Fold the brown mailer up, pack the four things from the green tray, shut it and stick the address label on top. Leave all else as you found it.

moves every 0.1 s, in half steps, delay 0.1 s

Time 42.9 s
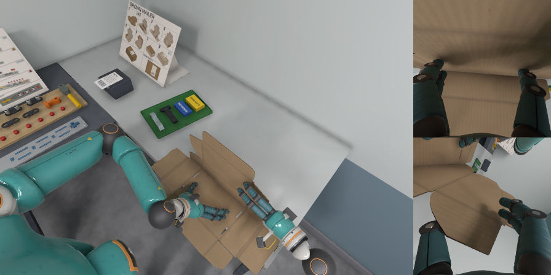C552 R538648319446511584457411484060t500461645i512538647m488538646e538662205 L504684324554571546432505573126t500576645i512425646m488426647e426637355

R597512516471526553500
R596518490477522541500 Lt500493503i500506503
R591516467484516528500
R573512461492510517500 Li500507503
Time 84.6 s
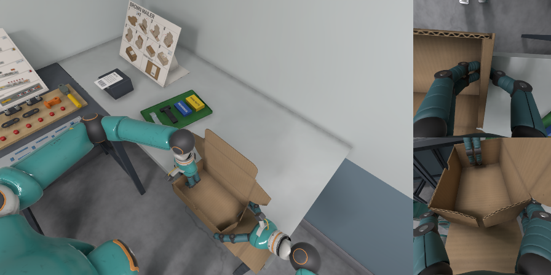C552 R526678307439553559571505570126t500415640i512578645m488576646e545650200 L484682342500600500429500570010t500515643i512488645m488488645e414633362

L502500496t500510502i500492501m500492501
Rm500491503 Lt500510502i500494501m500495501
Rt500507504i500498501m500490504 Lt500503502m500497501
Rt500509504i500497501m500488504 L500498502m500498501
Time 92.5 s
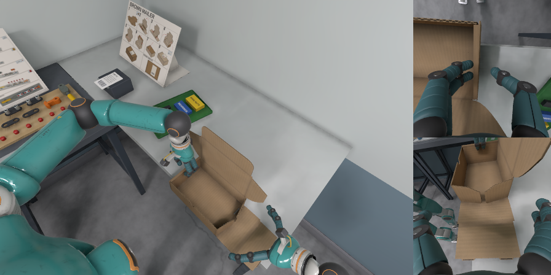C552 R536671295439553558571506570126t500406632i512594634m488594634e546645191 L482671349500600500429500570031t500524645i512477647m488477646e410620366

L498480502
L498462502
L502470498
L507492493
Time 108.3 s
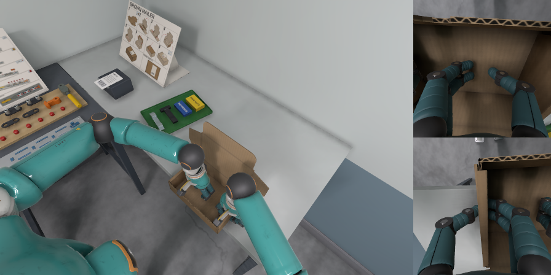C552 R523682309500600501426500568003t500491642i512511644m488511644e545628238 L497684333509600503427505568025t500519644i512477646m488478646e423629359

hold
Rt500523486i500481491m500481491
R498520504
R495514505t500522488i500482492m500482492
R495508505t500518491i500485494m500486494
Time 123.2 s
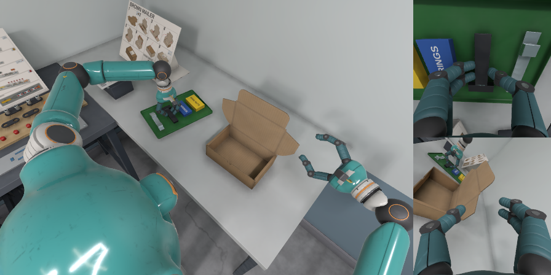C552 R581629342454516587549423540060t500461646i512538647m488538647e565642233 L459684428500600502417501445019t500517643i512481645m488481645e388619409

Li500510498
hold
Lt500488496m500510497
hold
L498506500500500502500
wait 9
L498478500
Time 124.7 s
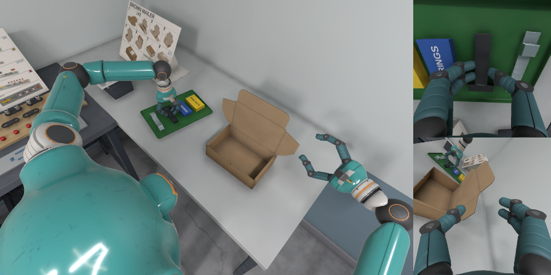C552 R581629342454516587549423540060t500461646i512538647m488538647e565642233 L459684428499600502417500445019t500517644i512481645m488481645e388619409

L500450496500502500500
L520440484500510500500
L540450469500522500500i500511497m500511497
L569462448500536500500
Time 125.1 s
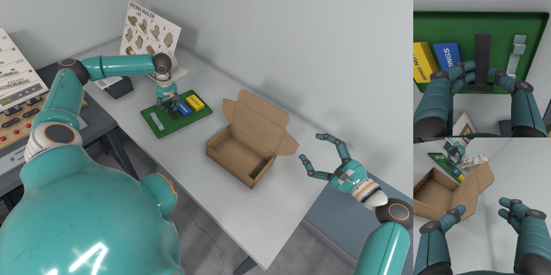C552 R581629342454516587549422540060t500461646i512538647m488538647e565642233 L463673424500600502412500452019t500517644i512481646m488481646e391616410

L589472433500548502500
L590474423500552502500e588502507
L583468418500550500500
L574462408500548500500
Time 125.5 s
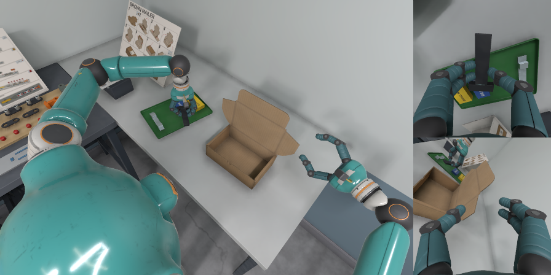C552 R581629342454516587549423540060t500461646i512538647m488538647e565642233 L483666408499600502401500488019t500518644i512482646m488482646e409616411

L568460406500548500500
L567460404500548500500
L568462406500548500500e585464480
L576470421500546500500e588460475
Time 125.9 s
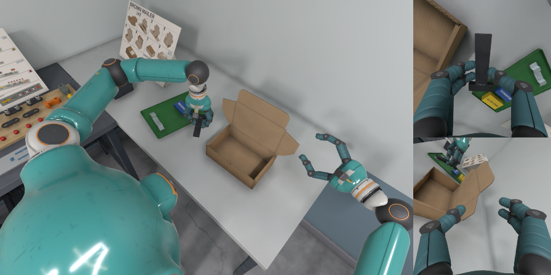C552 R581629342454516587549423540060t500461646i512538647m488538647e565642233 L498658387500600502403499525019t500518644i512482646m488482646e429612408

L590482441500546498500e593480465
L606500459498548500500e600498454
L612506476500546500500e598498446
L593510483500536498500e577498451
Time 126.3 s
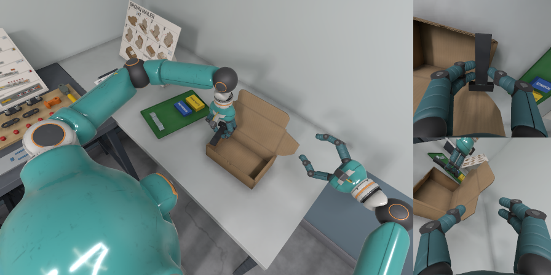C552 R581629342454516587549423540060t500461646i512538647m488538647e565642233 L521656378500600501418499558019t500518644i512482646m488482646e451610398

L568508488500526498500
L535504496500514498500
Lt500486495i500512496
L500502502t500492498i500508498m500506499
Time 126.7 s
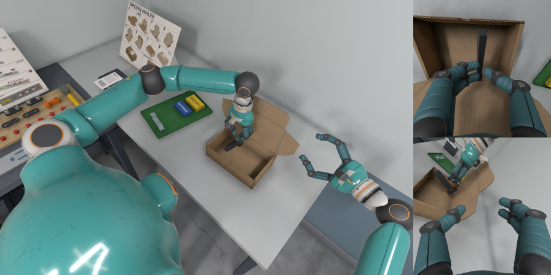C552 R581629342454516587549423540060t500461646i512538647m488538647e565642233 L530657376501600501426500567000t500507640i512491643m488491643e458609393

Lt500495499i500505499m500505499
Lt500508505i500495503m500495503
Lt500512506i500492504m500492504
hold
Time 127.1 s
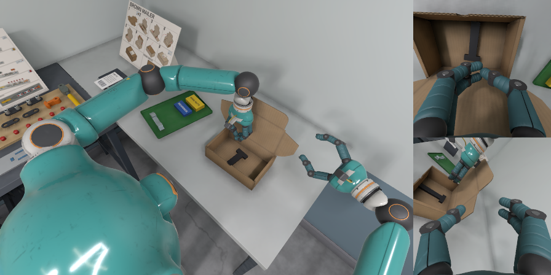C552 R581629342454516587549423540060t500461646i512538647m488538647e565642233 L530658376501600501426500567003t500510644i512490645m488489645e458609393

L494500501500498500500t500508502i500493502m500493502
L463502509500486500500m500496500
L427506519500474500500t500504500i500496500m500497500
L410506525500470500500t500504500i500496500m500496500
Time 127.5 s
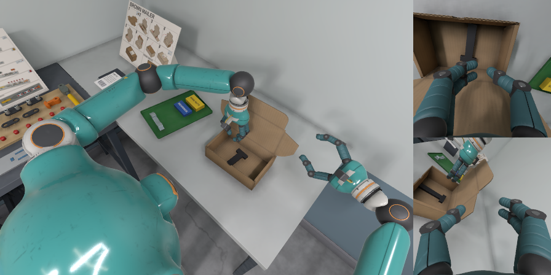C552 R581629342454516587549423540060t500461646i512538647m488538647e565642233 L522658378501600502420500559018t500518646i512483647m488483647e451611398

L408506523500470500500t500504500
L410506523500468502500t500505500i500495500m500495500
L416506526500468502500
L431506540500466500500t500505500i500495500m500495500
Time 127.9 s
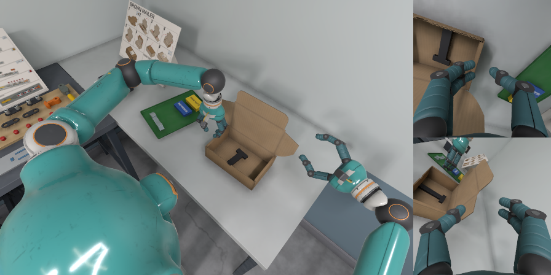C552 R581629342454516587549423540060t500461646i512538647m488538647e565642233 L502659383501600502408500538028t500523646i512478647m488479647e433613407

L449508556500464500500t500503500
L468506575500460502500t500505500i500495500m500495500e452492512
L481506586500458502500t500503500
L487506589500460500500t500505500i500495500m500495500
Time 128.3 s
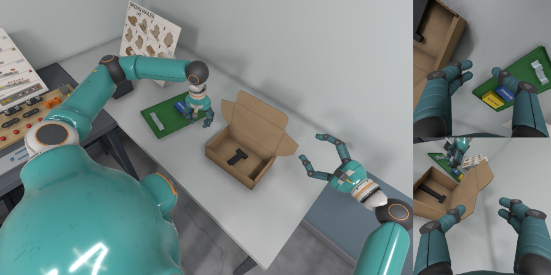C552 R581629342454516587549423540060t500461646i512538647m488538647e565642233 L494661399500600503400500509037t500528646i512474647m488474647e421612410

L485508591500460500500t500503500
L485508591500458500500t500505500i500495500m500494500
L487508591502458500500t500503500m500497500
L493508592502460500500t500506500i500494500m500495500
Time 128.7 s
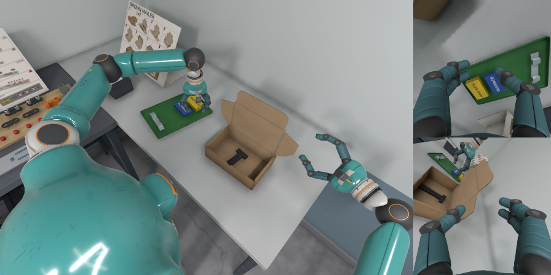C552 R581629342454516587549423540060t500461646i512538647m488538647e565642233 L490663419499600502403499477047t500532646i512469647m488468647e417612410

L497506590502462500500t500503500i500497500
L499506591502462498500t500506500i500494500m500494500
L499506589502462498500t500503500i500497500m500496500
L497506572502470500500t500505500i500495500m500495500
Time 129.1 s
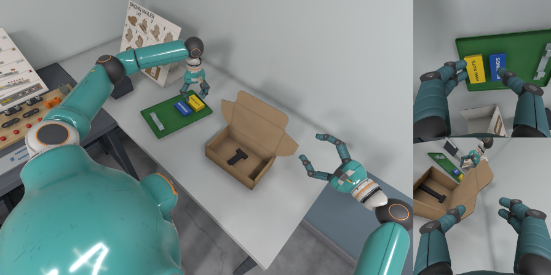C552 R581629342454516587549423540060t500461646i512538647m488538647e565642233 L489664439498600502414500449057t500538646i512463647m488463647e421613410

L498504550502478500500t500503500
L501500526m500498500
hold
hold
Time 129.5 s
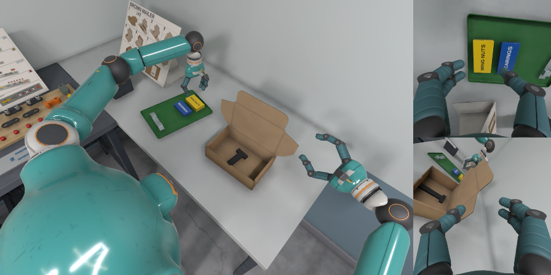C552 R581629342454516587549423540060t500461646i512538647m488538647e565642233 L489665446498600503419500441063t500540646i512461647m488461647e425612409

L498502498500500500500
L500508500
L504540502500498500500
L506574503e506528497
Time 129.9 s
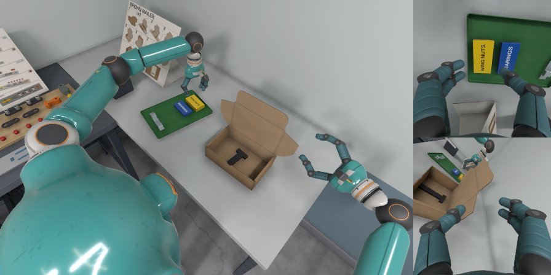C552 R581629342454516587549423540060t500461646i512538647m488538647e565642233 L489668446498600503419500441063t500540646i512460647m488461647e425614409

L504576502500498500500
L502552502
L500532500t500496500i500503500m500503500
L500518500t500498500i500502500m500502500
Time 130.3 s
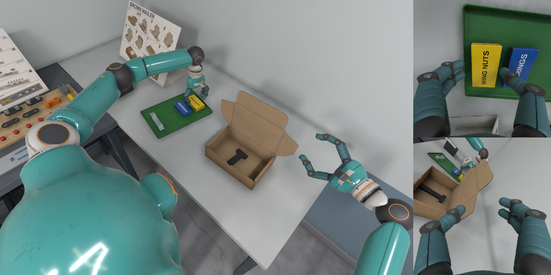C552 R581629342454516587549423540060t500461646i512538647m488538647e565642233 L489681447498600503420500440062t500540646i512461647m488461647e426620408

Lt500495499i500504499m500504499
Lt500500499i500501500m500501500
Lt500501500i500503500m500503500
Lt500497500i500503500m500503500
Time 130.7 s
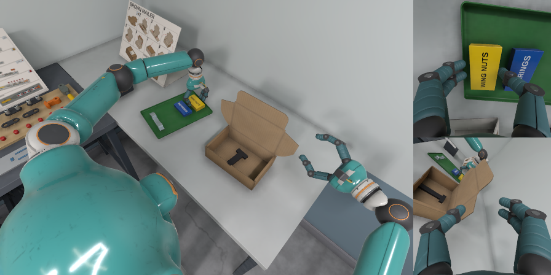C552 R581629342454516587549423540060t500461646i512538647m488538647e565642233 L489682447498600503420500440058t500538645i512463647m488464646e426620408

Lt500491499i500507499m500506499
Lt500486498i500510499m500509499
Lt500491499i500508499m500506500
Lt500493498i500509498m500507499
Lm500508499
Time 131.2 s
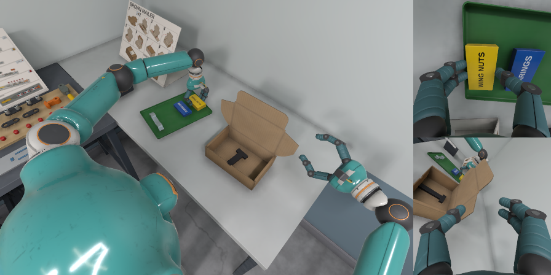C552 R581629342454516587549423540060t500461646i512538647m488538647e565642233 L490682447498600503420500440047t500530645i512466647m488467646e426620408

Lt500489498i500513498m500512498
Li500512498
hold
Li500510498
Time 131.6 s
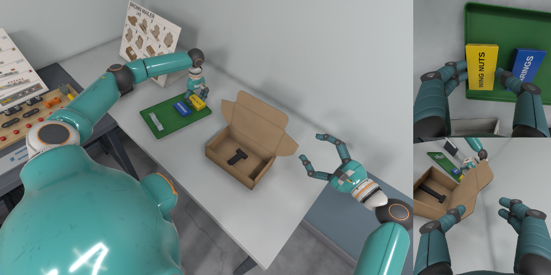C552 R581629342454516587549423540060t500461646i512538647m488538647e565642233 L490682447498600503420500440045t500530645i512468646m488469646e426620408

hold
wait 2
L500470500
L499440494500502500500
L496430465500510498500
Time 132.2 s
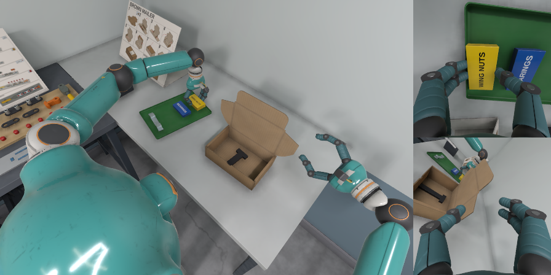C552 R581629342454516587549423540060t500461646i512538647m488538647e565642233 L489677447498600503420500440045t500531645i512468646m488469646e425617409

L489444430500520498500
L484454399500530496500
L481462379499536496500e440482509
L482464369499540496500e453482504
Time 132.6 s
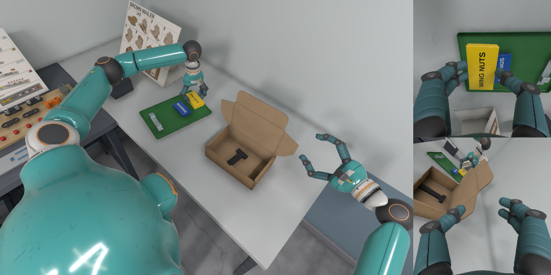C552 R581629342454516587549423540060t500461646i512538647m488538647e565642233 L487665429501600504411503455045t500531645i512468646m488469646e413613411

L490466368499540496500e473486503
L516472375497544496500e510492499
L542478376497548494500
L561478381499550494500
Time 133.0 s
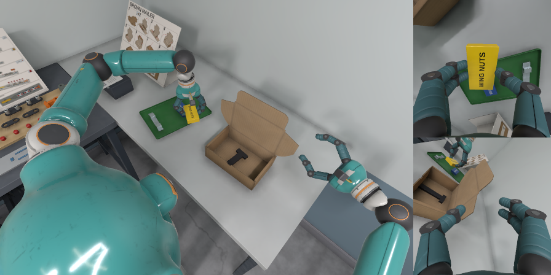C552 R581629342454516587549423540060t500461646i512538647m488538647e565642233 L489659401506600502401506487045t500531645i512468646m488469646e414611411

L569486382499552494500
L573486386499552494500
L578488395499550494500
L597498417499546494500
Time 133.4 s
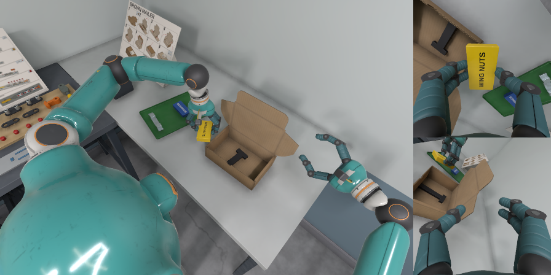C552 R581629342454516587549423540060t500461646i512538647m488538647e565642233 L504655376511599498404511526045t500531645i512468646m488469646e435612406

L614506442499540494500
L625512453499540494500e600498442
L624512459499538494500
L601510468499530494500
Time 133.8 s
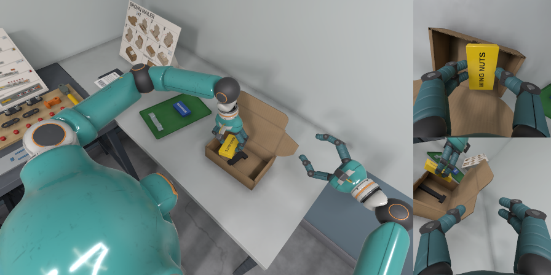C552 R581629342454516587549423540060t500461646i512538647m488538647e565642233 L530657362513599493418515555045t500531645i512468646m488469646e458612393

L573508477501522494500
L537504491500510496500
hold
hold
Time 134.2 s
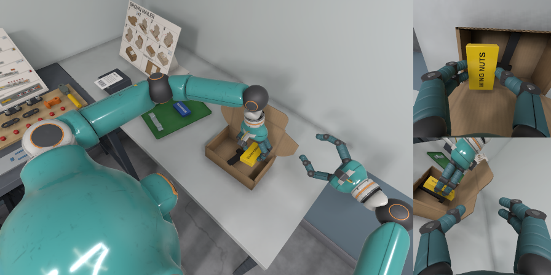C552 R581629342454516587549423540060t500461646i512538647m488538647e565642233 L543658358515599491426517565045t500531645i512468646m488469646e465612387

L500500502500500498500
L502506500t500488497i500508499
L500536500
L500568500
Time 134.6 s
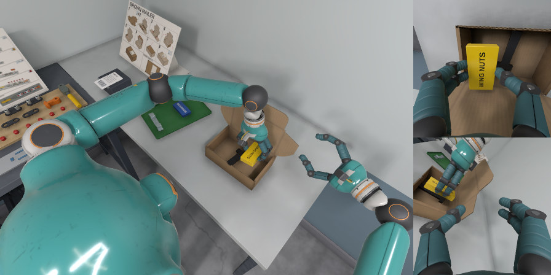C552 R581629342454516587549423540060t500461646i512538647m488538647e565642233 L544660358516598491426518565045t500531645i512468646m488469646e465614387

L500580502
L500572502
L500554500
L500536500
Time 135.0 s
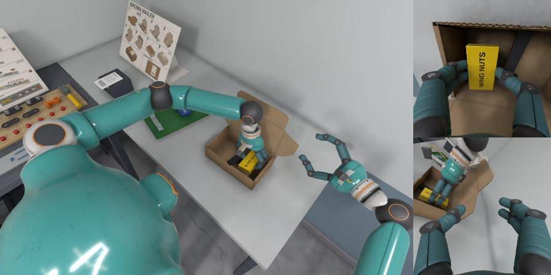C552 R581629342454516587549423540060t500461646i512538647m488538647e565642233 L543676358515598491426517565045t500531645i512468646m488469646e464623387

L500524500
L500518500t500491498i500506500m500508499
L500508500t500497500i500502500m500503500
Lt500501500i500499500m500499500
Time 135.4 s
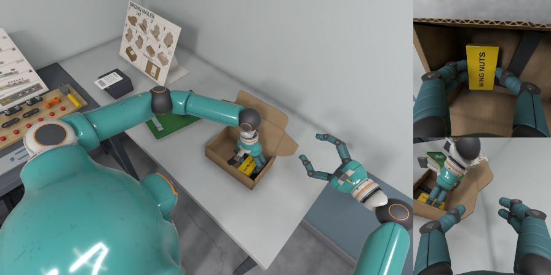C552 R581629342454516587549423540060t500461646i512538647m488538647e565642233 L543681358515598491426517565045t500531645i512468647m488469646e464625386

Lt500502500i500498500m500498500
Lt500502500
hold
L500498500t500503500i500498500m500498500
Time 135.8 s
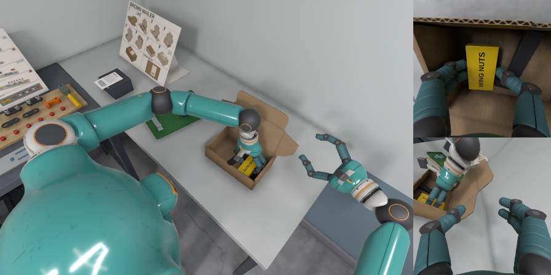C552 R581629342454516587549423540060t500461646i512538647m488538647e565642233 L543681358515598491426517565050t500533645i512466647m488466647e464625386

L500488500t500503500i500499500
L500474500t500503500e502478502
L500452500
L498434500
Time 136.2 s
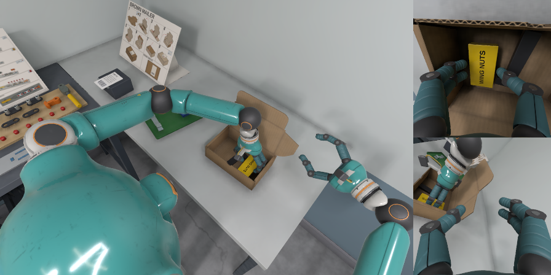C552 R581629342454516587549422540060t500461646i512538647m488538647e565642233 L543677358515598491426517565054t500536645i512465647m488465647e464621387

L485424506500494502500
L470422516500488502500t500501500i500499500m500499500
L437440532500476504500
L405462549499464506500
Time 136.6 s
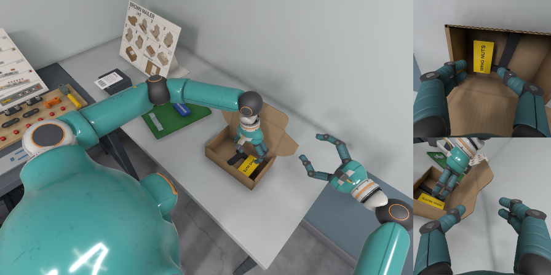C552 R581629342454516587549423540060t500461646i512538647m488538647e565642233 L538661361515599492422517560055t500537645i512465647m488464647e458614392

L390476557499458506500e411488565
L389482563499454506500t500501500i500499500m500499500e404486559
L398496572499454508500
L409510581499454508500t500501500i500499500
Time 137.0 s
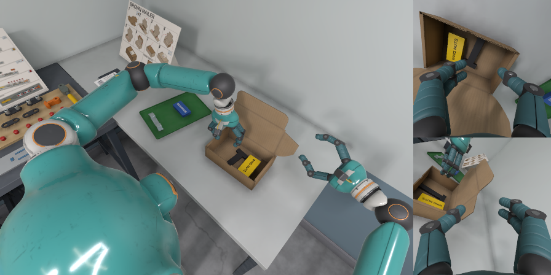C552 R581629342454516587549423540060t500461646i512538647m488538647e565642233 L515655374513599497406514531056t500537645i512464647m488464647e437612405

L414522590499452510500i500499500m500499500
L415526596499452508500t500501500i500499500
L420526595501454506500i500499500m500499500
L421524597501454508500t500501500i500499500m500499500
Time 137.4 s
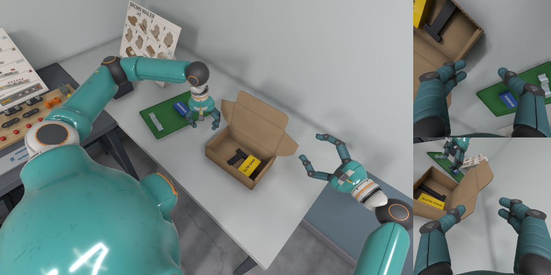C552 R581629342454516587549423540060t500461646i512538647m488538647e565642233 L495660394508600501400508495058t500538645i512463647m488463646e416613411

L433520602499454508500i500499500e435490506
L446514612499454506500t500501500i500499500m500499500
L455508619501454506500i500499500
L461504618501456506500
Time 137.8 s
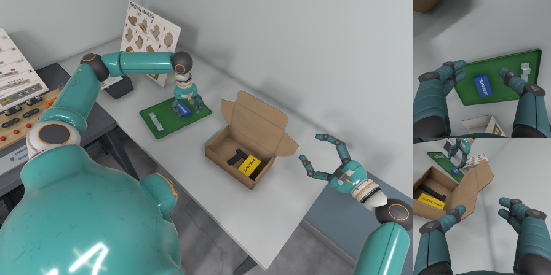C552 R581629342454516587549423540060t500461646i512538647m488538647e565642233 L481664417502600502408503461059t500539645i512463647m488463646e405612411

L470504595501466506500
L480504566501476504500
L492500533502488502500
L499500510
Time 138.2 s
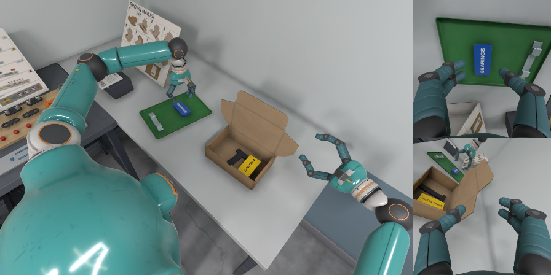C552 R581629342454516587549423540060t500461646i512538647m488538647e565642233 L474665436498600502420500440060t500539645i512462647m488462646e405612411

hold
hold
L496538500500498500500
L494574501
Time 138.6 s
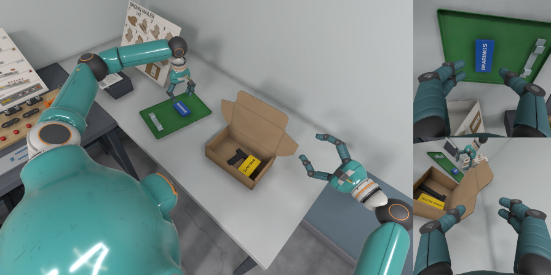C552 R581629342454516587549422540060t500461646i512538647m488538647e565642233 L474668437498600503420500440060t500539645i512462647m488462646e405613411

L494574501
L498552502
L500538500
L500530500
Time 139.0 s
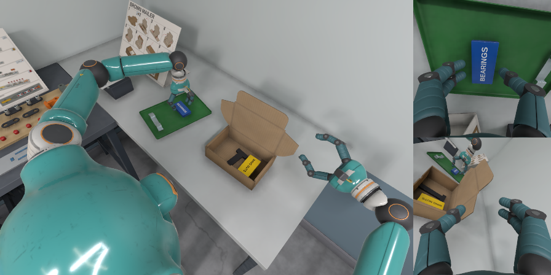C552 R581629342454516587549423540060t500461646i512538647m488538647e565642233 L473681437498600502420500439060t500539645i512462647m488462646e404619411

L498518500
hold
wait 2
Lt500496500i500503500m500503500
L502500500t500491499i500507499m500507499
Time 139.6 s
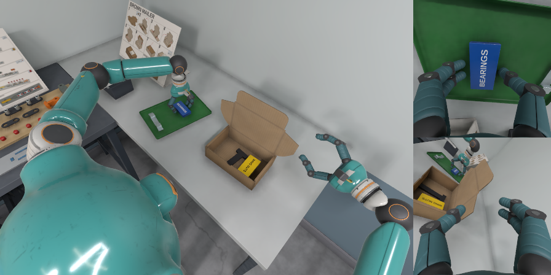C552 R581629342454516587549423540060t500461646i512538647m488538647e565642233 L473683437498600502420500439060t500539645i512462647m488462646e404620411

Lt500486498i500511498m500511499
L500500500t500501500i500499500m500500501
L500500500t500501501i500499501m500499501
Lt500504501i500498501
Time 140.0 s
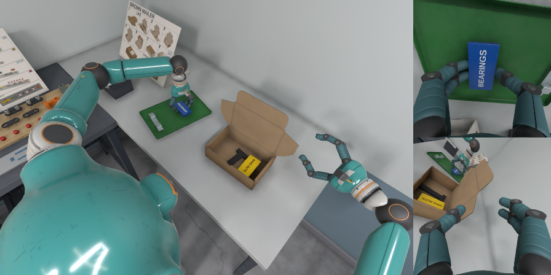C552 R581629342454516587549423540060t500461646i512538647m488538647e565642233 L473683437498600502420500439047t500532645i512468646m488468647e404620411

Lt500499501i500503500m500502500
Lt500497500m500503500
Lt500491499i500506499m500507499
Lt500486497i500510498m500511498
Lt500499500i500500501m500501500
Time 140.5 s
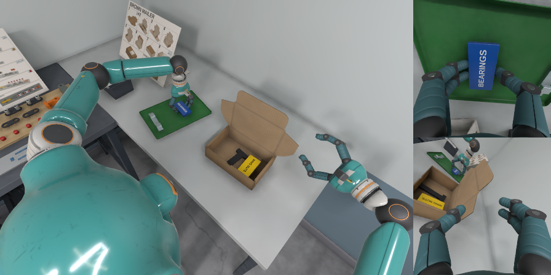C552 R581629342454516587549423540060t500461646i512538647m488538647e565642233 L473683437498600502420500439043t500530645i512470646m488470647e404620411

Lt500496499i500503500m500504499
Lt500491498i500507499m500508499
Lt500487496i500510497m500511497
Li500510498
Lt500486497i500510498m500511498
Lm500511498
hold
Lt500487496
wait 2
L500472500e498480502
L502444496e498468502
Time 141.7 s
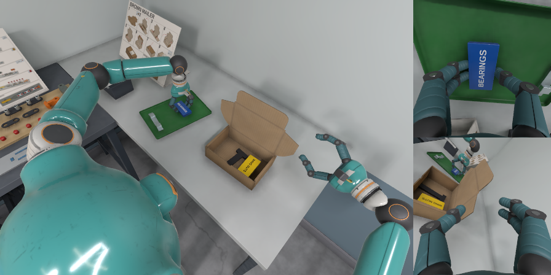C552 R581629342454516587549423540060t500461646i512538647m488538647e565642233 L473683437498600502420499439041t500529645i512471646m488471647e404619411

L514434482502510500500
L529438463500522500500
L550444440500534500500
L566448422500546500500
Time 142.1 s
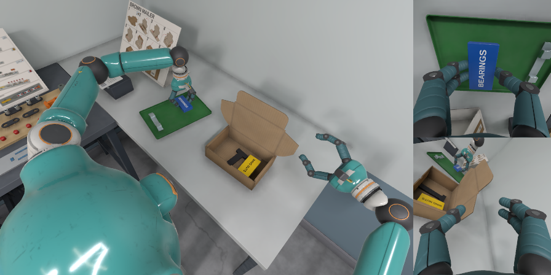C552 R581629342454516587549423540060t500461646i512538647m488538647e565642233 L478669431498600503414500449041t500529645i512471646m488471647e408613411

L568454408500552500500
L563460401500552500500
L553470396500552502500e556486491
L548478389500552502500
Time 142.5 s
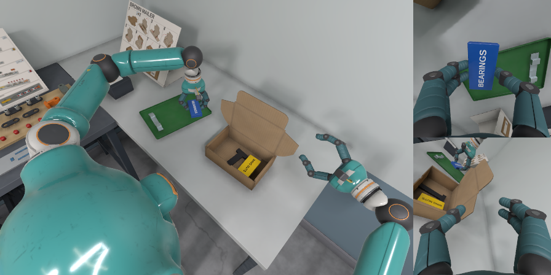C552 R581629342454516587549423540060t500461646i512538647m488538647e565642233 L492660411500600504401500486041t500529645i512471646m488471647e421611410

L545480385500552500500
L546484387498552500500
L559488403498550500500
L575496417500550500500
